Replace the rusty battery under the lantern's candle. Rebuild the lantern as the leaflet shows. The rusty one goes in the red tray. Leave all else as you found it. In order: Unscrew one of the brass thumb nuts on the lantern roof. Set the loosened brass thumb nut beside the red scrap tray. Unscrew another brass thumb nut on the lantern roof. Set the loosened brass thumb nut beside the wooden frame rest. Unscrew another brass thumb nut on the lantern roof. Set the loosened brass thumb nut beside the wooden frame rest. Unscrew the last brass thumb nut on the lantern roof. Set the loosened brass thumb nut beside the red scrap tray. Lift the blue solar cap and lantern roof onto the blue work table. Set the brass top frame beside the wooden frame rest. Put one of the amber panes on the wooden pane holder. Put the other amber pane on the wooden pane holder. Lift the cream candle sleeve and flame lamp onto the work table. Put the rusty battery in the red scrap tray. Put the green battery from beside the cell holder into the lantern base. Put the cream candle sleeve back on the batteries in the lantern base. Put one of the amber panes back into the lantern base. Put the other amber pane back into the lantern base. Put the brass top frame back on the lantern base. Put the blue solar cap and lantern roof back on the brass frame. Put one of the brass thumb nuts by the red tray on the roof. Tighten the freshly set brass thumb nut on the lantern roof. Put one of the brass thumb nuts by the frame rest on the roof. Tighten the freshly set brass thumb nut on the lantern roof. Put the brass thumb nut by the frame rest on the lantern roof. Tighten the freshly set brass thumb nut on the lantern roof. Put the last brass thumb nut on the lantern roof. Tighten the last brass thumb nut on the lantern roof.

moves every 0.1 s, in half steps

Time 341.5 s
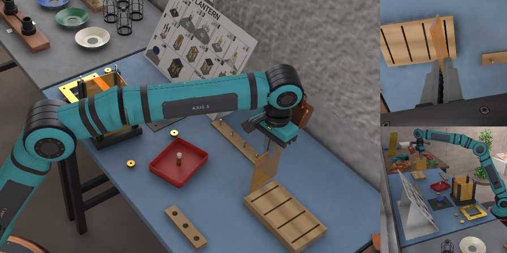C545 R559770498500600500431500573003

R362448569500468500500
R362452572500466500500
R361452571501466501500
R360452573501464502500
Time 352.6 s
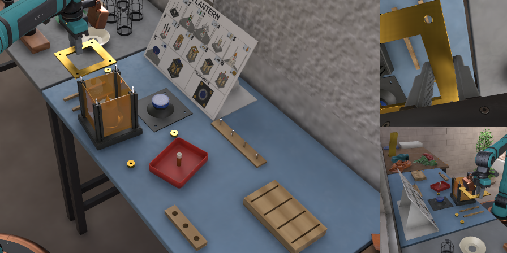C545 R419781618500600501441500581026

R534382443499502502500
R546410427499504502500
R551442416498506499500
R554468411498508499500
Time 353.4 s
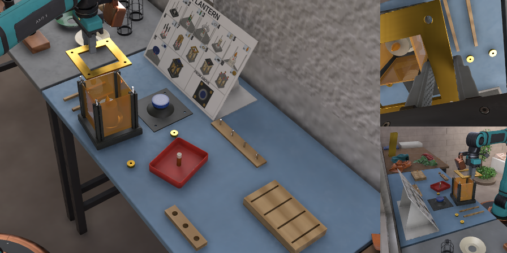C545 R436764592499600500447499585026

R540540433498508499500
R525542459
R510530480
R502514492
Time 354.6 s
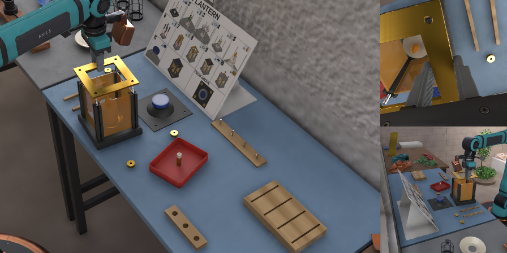C545 R441772583500600500450500586026

hold
hold
R498510499
R498522499
R498532499
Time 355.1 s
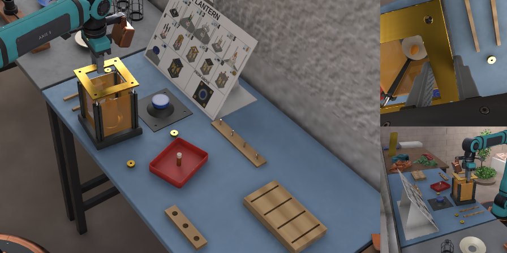C545 R441774583499600500450500586026

R498534499
R498536499
R499536497
R499524497
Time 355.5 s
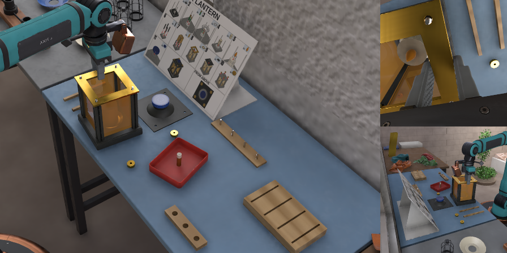C545 R441781583500600500450500586026

hold
R498500499
hold
hold
R498498499500500500540
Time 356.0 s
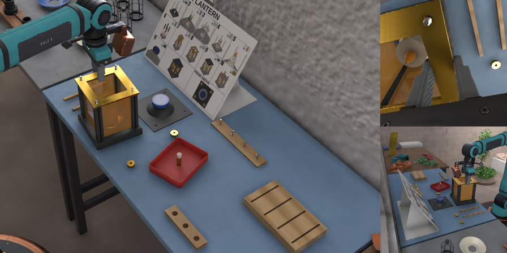C545 R441782583500600500450500586026

R499498497500500500540
R499498497500500500540
R498498499500500500523
R498498499
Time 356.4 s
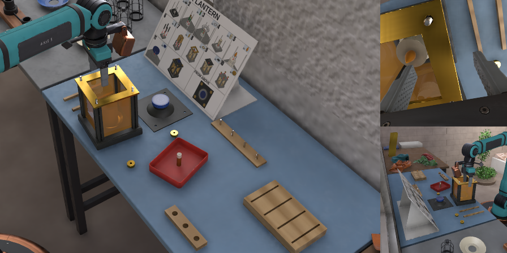C545 R441782583500600500450500586075

hold
R498488499
R498472499
R501452498501498498500
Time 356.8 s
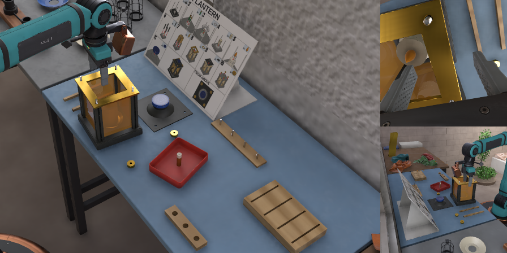C545 R441780583500600500450500586075

R507438500500492500500
R526436504500474500500
R552446510500446500500
R577464517500422500500
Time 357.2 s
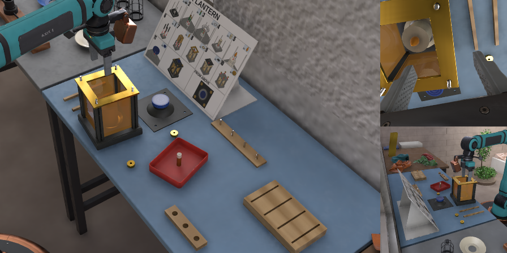C545 R444771584500600500439500579075

R594482519500406500500
R603498520500394500500
R611506523500384500500
R610514522500386500500
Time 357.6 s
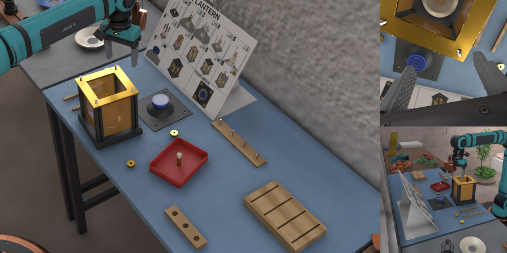C545 R461769588500600500406500533075

R598520519500398500500
R580540515500416498500
R562564511500432498500
R553594510500442498500
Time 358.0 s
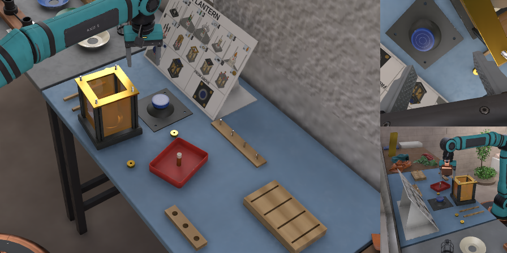C545 R476775591500600500402500480075

R551618510500446500500
R547630509500450500500
R541626509500454500500
R532606506501462498500
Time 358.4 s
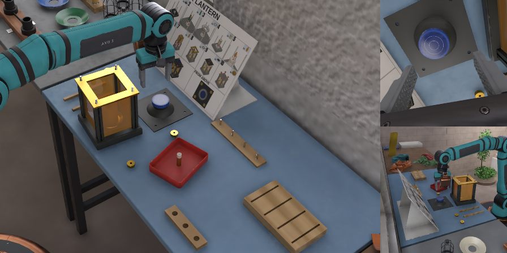C545 R485796593500600500412499452075

R523580504501472498500
R515550502501482498500
hold
hold
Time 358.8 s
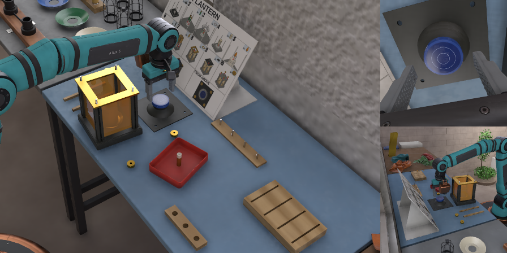C545 R488807593500600500419500441075

hold
hold
hold
R497508500
R497518500
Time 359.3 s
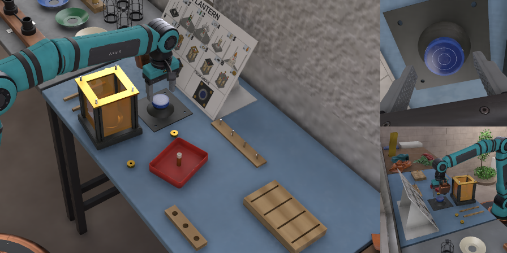C545 R488807593500600500420500441075

R497532500
R497538500
R497536500
R497530500
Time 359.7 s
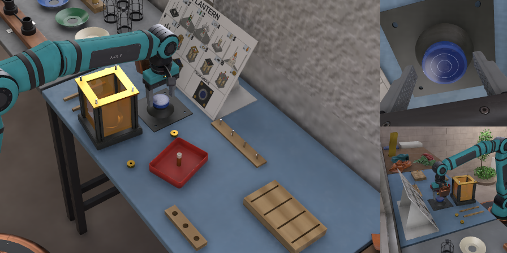C545 R488813593500600500419500441075

R497518498
hold
hold
hold
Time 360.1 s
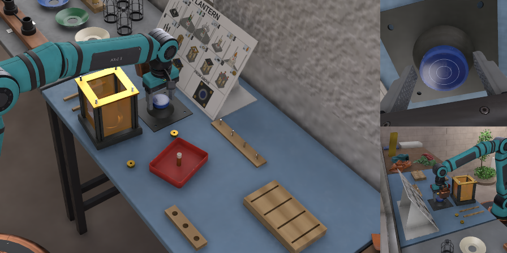C545 R488816593500600500420500441075

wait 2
R497496500500500500460
R497496500500500500460
R497498500500500500460
R498498499500500500490
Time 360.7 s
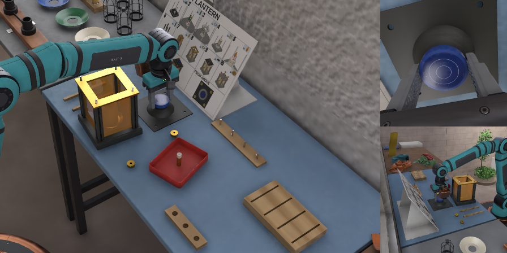C545 R488816593500600500419500441057

R498488499500500500490
R498470499500500500490
R498440499
R496404499
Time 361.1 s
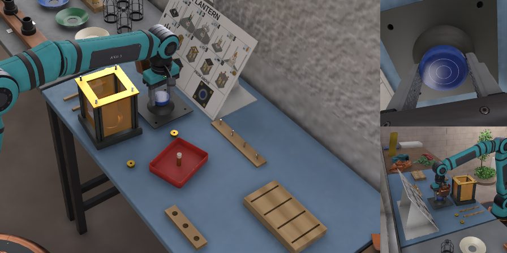C545 R488811593500600500420500441057

R494372498
R494350498
R494338498
R494336498
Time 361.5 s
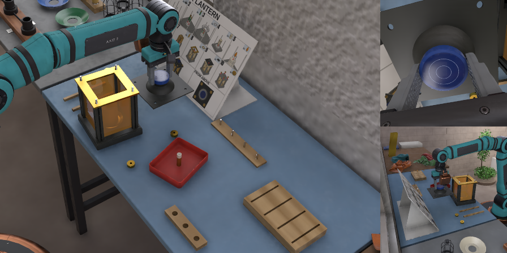C545 R488787593500600500420500441057

R492340497
R491352496
R481376489500502500500
R467408481500504500500
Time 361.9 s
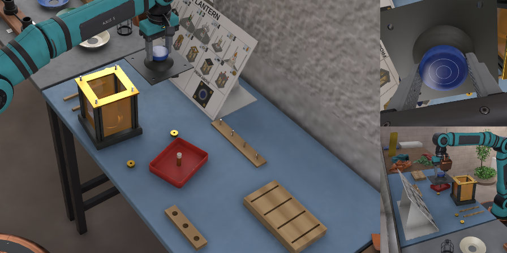C545 R486764592500600500419500441057

R440440466500506500500
R411464448500506500500
R385480433500508500500
R368490423500510500500
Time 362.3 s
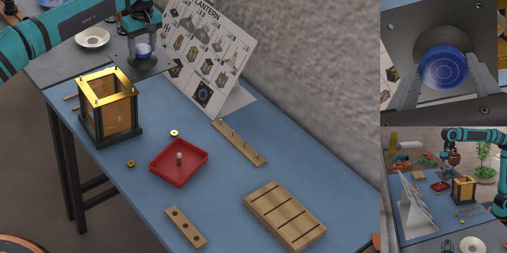C545 R472759584500600500417500444057

R366498423500510500500
R374506426500510500500
R396514441
R428522457500506500500
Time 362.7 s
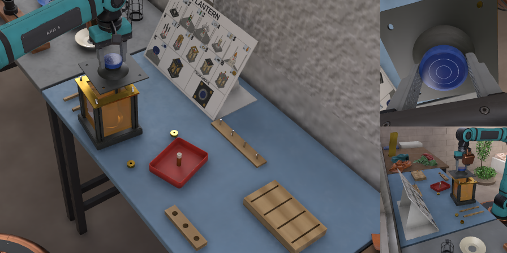C545 R454760573501600500414500448057

R459522475
R481514489
hold
hold
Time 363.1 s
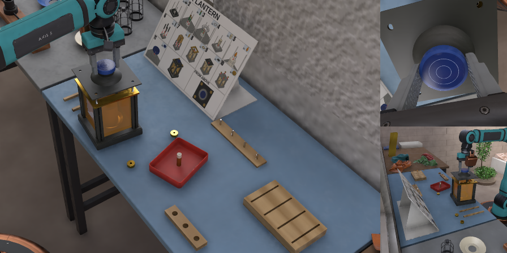C545 R449763570500600500414500450057

hold
hold
R497508498
R498518496
R498528496
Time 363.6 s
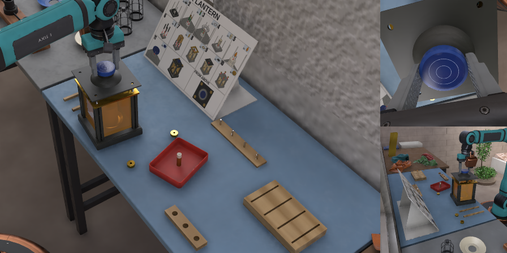C545 R448766570500600500414500450057

R499528497
R498528499
R498526499
R498516499
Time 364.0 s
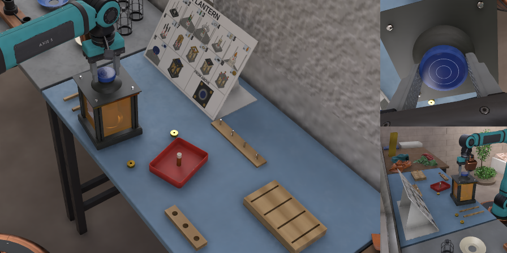C545 R448771570500600500414500450057

hold
R498500499
hold
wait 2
R498498499500500500513
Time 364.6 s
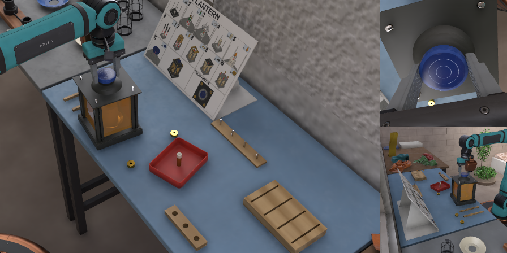C545 R448771570500600500414500450057

hold
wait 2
R498496499
R498480499
R499460497
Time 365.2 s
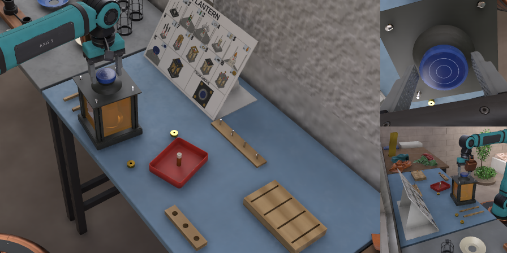C545 R448771570500600500414500450070

R504438498
R511426497
R534436494500504500500
R562458490500508500500
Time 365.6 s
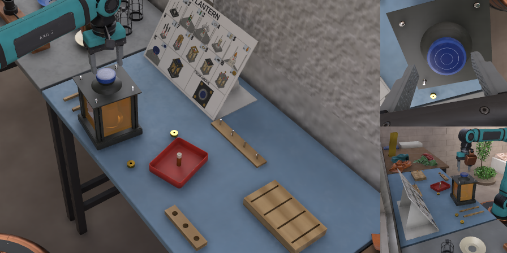C545 R450762570500600500414500450070

R599488485500512500500
R627514482500514500500
R643532479500514500500
R649546477500514500500
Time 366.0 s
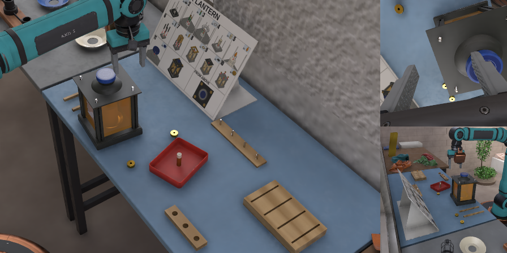C545 R469761568500600500410500456070

R637564478500510500500
R621586481499510497500
R594612485499506497500
R569634490499504497500
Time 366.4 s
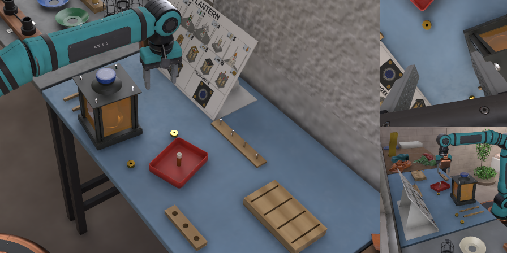C545 R490774565499600500408499462070

R549650492
R533656494501502498500
R521648496
R514634497501502498500
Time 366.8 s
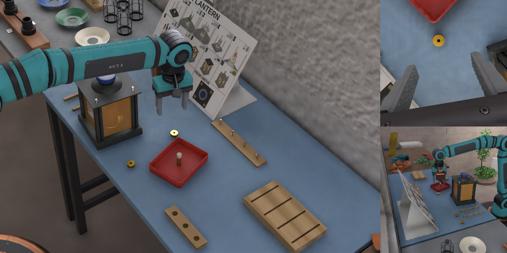C545 R498799564500600500407500463070

R510606497
R505576498
R501540498
R498516499
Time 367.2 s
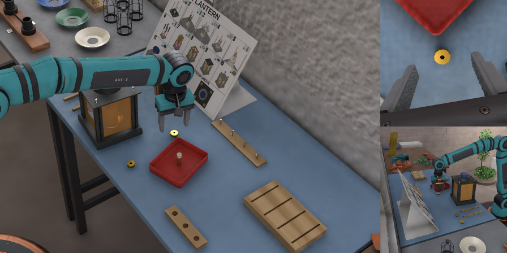C545 R499815563500600500407500463070

hold
hold
hold
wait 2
R500512500500500500466
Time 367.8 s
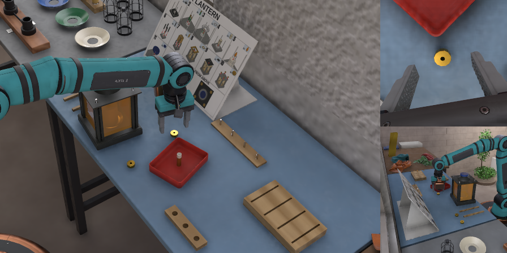C545 R499815563500600500407500463070

R501528498
R503540499
R501540498
R498526499
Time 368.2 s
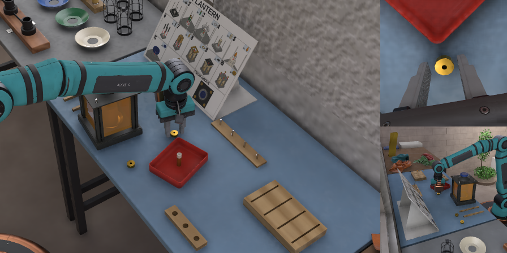C545 R500822563500600500407500463036

hold
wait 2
R498498499500500500464
hold
hold
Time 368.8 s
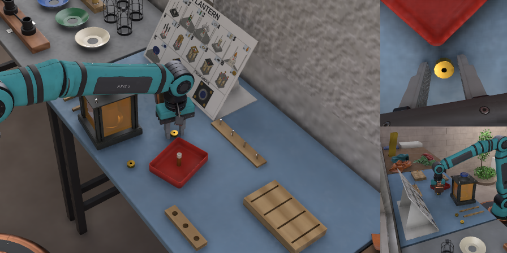C545 R500823563500600500407500463036

hold
hold
hold
R498494499
R498480499
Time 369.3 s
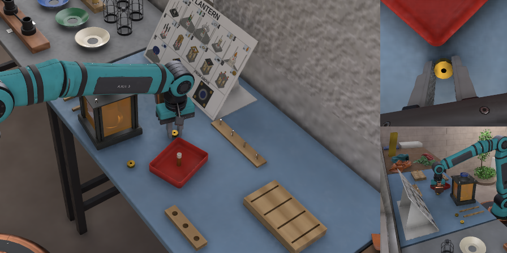C545 R500823563500600500407500463022

R497460501
R496428500500498500500
R493400502500496500500
R487374506500490500500
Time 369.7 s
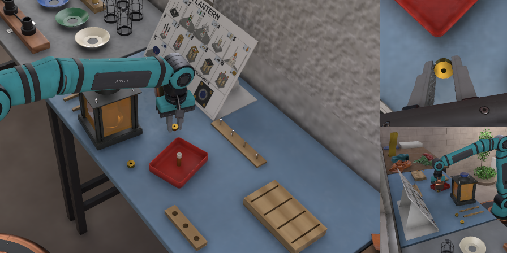C545 R500814564500600500407500463022

R481360510500486500500
R475356513500478500500
R467360516500472500500
R450372525500456500500
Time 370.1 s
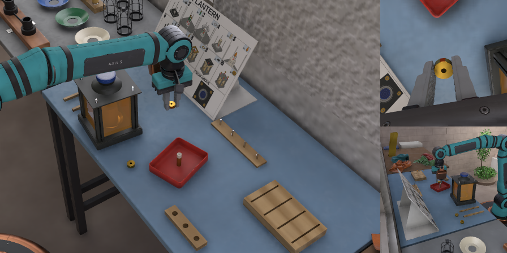C545 R496791565500600500412500453022

R433384536500440500500
R421398545500428500500
R415414546500422500500
R418440546500422500500
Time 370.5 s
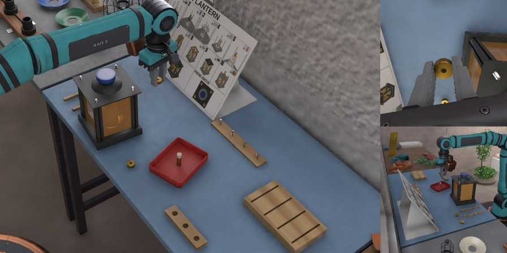C545 R485773572500600500435500424022

R417464544500422500500
R409482551500412500500
R395492558500400500500
R389496562501394502500
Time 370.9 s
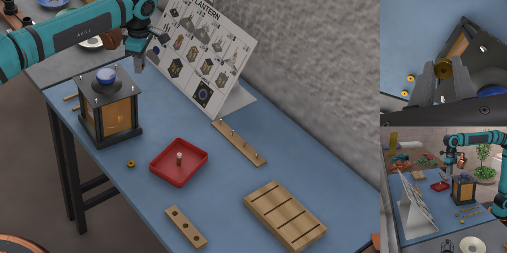C545 R471769580501600500480500402022

R394500558500400502500
R416502548500420502500
R438504534500442500500
R463502518500466500500
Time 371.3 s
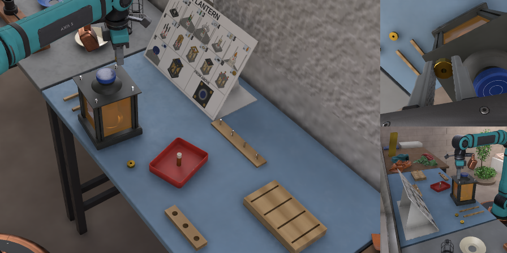C545 R456770589500600500530500404022

hold
hold
hold
hold
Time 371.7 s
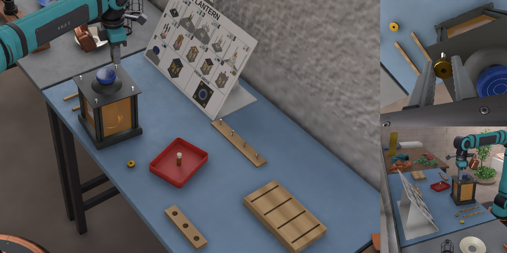C545 R453770590500600500536500407022

R501512498
R500524500
R500532500
R498530499
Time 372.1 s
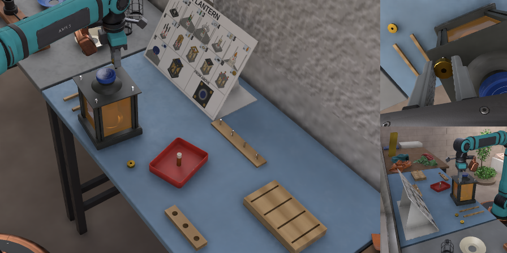C545 R454774590500600500536500407022

R499524497
R499516497500508500500
R499508497500546500500
R498502499500590500500
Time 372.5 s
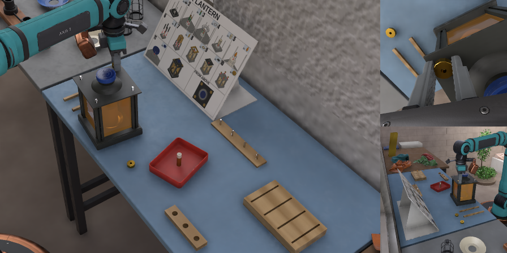C545 R454777590500600500524500403022

R499500497500624500500
R498500498500636500500
R498500498500640500500
R498500499502642500500
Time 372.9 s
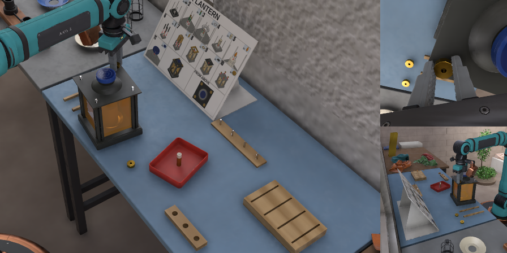C545 R454777590500600500449500414022

R497500499502642499500
R499500498500642500500
R499500499500642500500
R498500499500642500500
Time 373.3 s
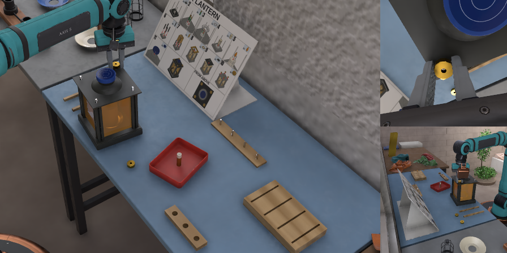C545 R454777590500600500402500478022

R498500499500642500500
R498500500500642498500
R498500498500642500500
R498500499500642500500
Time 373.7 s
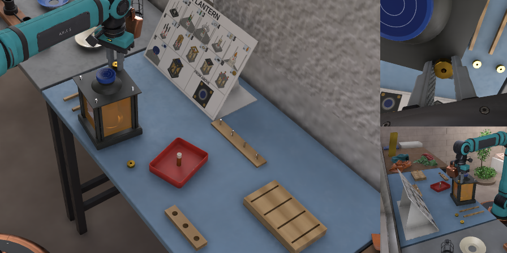C545 R453777590500600500417500556022

R497500499500642500500
R497500500500642500500
R498500499500642500500
R498500499500642500500
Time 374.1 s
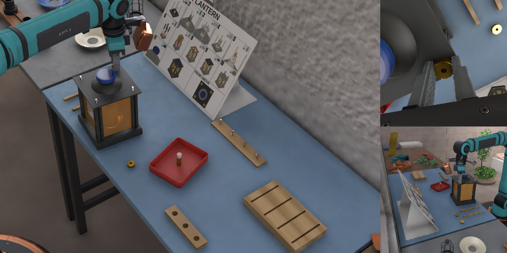C545 R453777590500600500485500599022

R498500499500642500500
R498500500500642500500
R498500500500642500500
R499500498500642500500
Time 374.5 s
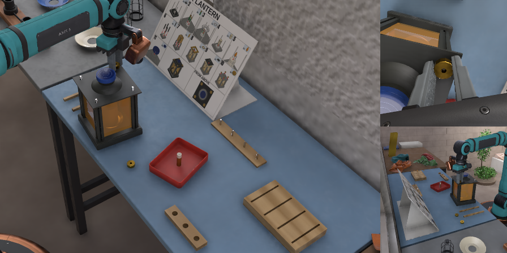C545 R453777590500600500562500579022

R499500498500642500500
R499500499500642500500
R498500499500642500500
R498500499500634500500
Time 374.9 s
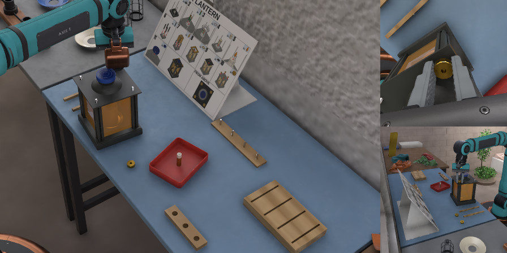C545 R454777590500600500600499509022

R498500498500596502500
R498500498500552502500
hold
hold
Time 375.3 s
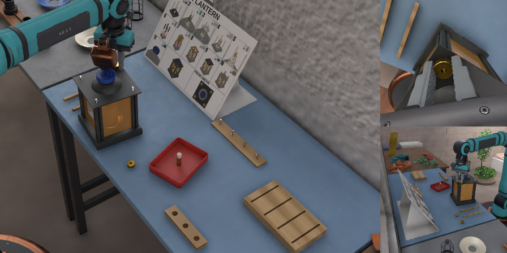C545 R454777590500600500597500476022

hold
R498500499500500500500
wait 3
R498500499500498500512
hold
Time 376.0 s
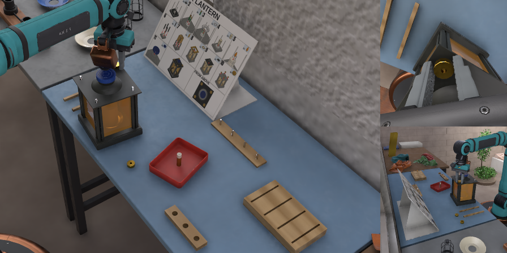C545 R454777590500600500597500476034

hold
R500496498500500500500
R500496498500476500500
R500496498500432500500
